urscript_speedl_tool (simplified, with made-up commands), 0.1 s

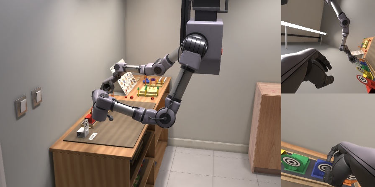R -238 735 2269, -8 97 -25, -92 3 40, 4, tips 15 32 109, 22 60 109, 5 43 74, -11 40 66, -27 38 59. L -236 595 1726, -46 40 79, -34 74 -57, 19, tips 14 -30 124, 22 -63 125, 5 -64 125, -11 -40 66, -27 -38 59. Base. Camera 853, 0 31 95, 100 0 0

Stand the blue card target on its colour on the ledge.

right: speedl(in_tool([0.009, 0.000, -0.059, 0.00, 0.00, 0.00]), a=5)
right: rq_move(244)
right: set_thumb([0.000, 0.000, 0.000])
right: set_index([0.000, 0.000, 0.000])
right: set_middle([0.000, 0.000, 0.000])
right: set_ring([0.000, 0.000, 0.000])
right: set_little([0.000, 0.000, 0.000])
left: speedl(in_tool([0.000, 0.000, 0.000, 0.00, 0.00, 0.00]), a=5)
left: rq_move(206)
left: set_thumb([0.000, 0.000, 0.000])
left: set_index([0.000, 0.000, 0.000])
left: set_middle([0.000, 0.000, 0.000])
left: set_ring([0.000, 0.000, 0.000])
left: set_little([0.000, 0.000, 0.000])
set_base([0.000, 0.000, 0.00])
